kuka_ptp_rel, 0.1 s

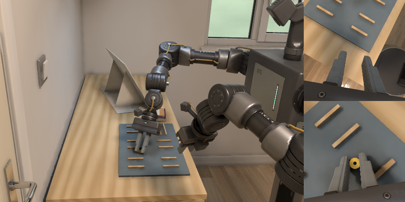R joints 93 24 -109 98 -38 -9 -75, 600 -45 845, 32 48 -82, 83 -56 0, 17. L joints 87 51 -70 122 -71 10 -89, 482 179 976, 14 -55 -82, -97 -26 1, 28. Torso joints 657. Base. Camera 747 1015 1483, -16 -91 -37, -99 16 4

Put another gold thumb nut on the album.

R: PTP_REL {A1 0.41, A2 0.05, A3 0.18, A4 0.21, A5 -0.34, A6 0.21, A7 0.32}
R: GRIP(13.5)
